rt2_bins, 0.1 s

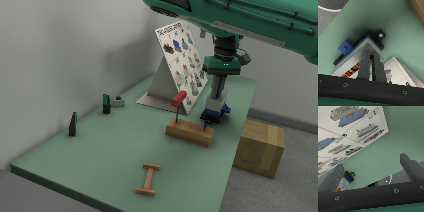R 658 -126 1029, 0 0 -100, 0 -100 0, 110. L 441 134 894, 0 -1 -100, 54 84 0, 6. Camera 27 927 1217, 58 -71 -41, -74 -67 12

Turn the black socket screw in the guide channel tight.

0 128 128 128 128 128 128 0 128 128 128 129 128 87 255
